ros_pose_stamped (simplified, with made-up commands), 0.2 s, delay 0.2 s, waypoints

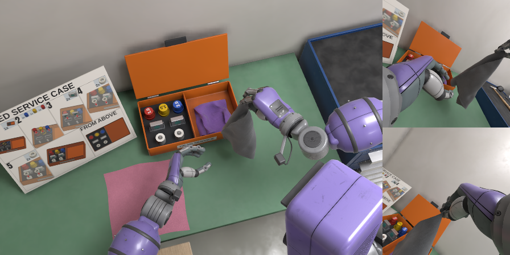R 493 -52 347, 66 20 -73, 69 22 69, 0, tips 15 41 125, 24 49 125, 7 49 126, -10 43 56. L 439 95 191, 3 -93 -37, -100 -3 0, 32, tips 15 -23 124, 21 -70 125, 4 -70 125, -13 -70 122. Base. Camera 69 255 1300, 39 -13 -91, -38 -93 -3
right_pose: {position: {x: 0.4927, y: -0.0523, z: 0.3466}, orientation: {x: 0.551, y: 0.748, z: 0.297, w: 0.221}}
right_gripper: {position: 0.0000}
right_thumb: {thumb_x: 0.0145, thumb_y: 0.0412, thumb_z: 0.1247}
right_index: {index_x: 0.0238, index_y: 0.0486, index_z: 0.1250}
right_middle: {middle_x: 0.0069, middle_y: 0.0486, middle_z: 0.1257}
right_ring: {ring_x: -0.0103, ring_y: 0.0433, ring_z: 0.0557}
left_pose: {position: {x: 0.4391, y: 0.0954, z: 0.1915}, orientation: {x: 0.595, y: -0.577, z: 0.403, w: 0.388}}
left_gripper: {position: 0.0318}
left_thumb: {thumb_x: 0.0154, thumb_y: -0.0233, thumb_z: 0.1242}
left_index: {index_x: 0.0207, index_y: -0.0700, index_z: 0.1254}
left_middle: {middle_x: 0.0036, middle_y: -0.0701, middle_z: 0.1252}
left_ring: {ring_x: -0.0127, ring_y: -0.0704, ring_z: 0.1216}
base: {forward: 0.0000, left: 0.0000, turn_left: 0.000}

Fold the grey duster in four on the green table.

right_pose: {position: {x: 0.4880, y: -0.0513, z: 0.3479}, orientation: {x: 0.474, y: 0.797, z: 0.320, w: 0.192}}
right_thumb: {thumb_x: 0.0168, thumb_y: 0.0588, thumb_z: 0.1178}
right_index: {index_x: 0.0209, index_y: 0.0402, index_z: 0.1214}
right_middle: {middle_x: 0.0053, middle_y: 0.0405, middle_z: 0.1208}
right_ring: {ring_x: -0.0103, ring_y: 0.0434, ring_z: 0.0558}
left_pose: {position: {x: 0.4402, y: 0.0852, z: 0.1907}, orientation: {x: 0.596, y: -0.578, z: 0.401, w: 0.388}}
left_gripper: {position: 0.0299}
left_thumb: {thumb_x: 0.0155, thumb_y: -0.0239, thumb_z: 0.1240}
left_index: {index_x: 0.0207, index_y: -0.0689, index_z: 0.1253}
left_middle: {middle_x: 0.0036, middle_y: -0.0687, middle_z: 0.1252}
left_ring: {ring_x: -0.0128, ring_y: -0.0706, ring_z: 0.1211}
base: {forward: 0.0001, left: -0.0002, turn_left: 0.000}
